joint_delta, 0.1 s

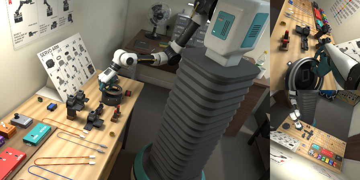R joints 6 14 89 25 -59 -18, 473 -288 83, 0 1 -100, 97 26 0, 3, tips 18 33 107, 20 56 107, 6 45 63, -10 43 56, -22 42 51. Torso joints 450. Base. Camera 897 582 758, -49 -68 -55, -86 48 17

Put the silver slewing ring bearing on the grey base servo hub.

R501499494499505498498t500505495i501491495m500500500r500500500l501499500 B500500500
